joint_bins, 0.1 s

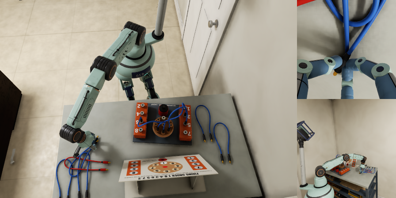R joints 49 64 41 12 81 116, 422 -477 25, -5 20 -98, -98 -20 1, 4, tips 0 -16 144, 5 5 144, -5 4 145. Torso joints 272. Base. Camera 906 -359 1213, -44 21 -87, 44 90 0

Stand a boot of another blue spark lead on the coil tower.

128 126 128 128 130 128 15 128 125 130 131 130 132 125 130 132 128 128 128 128
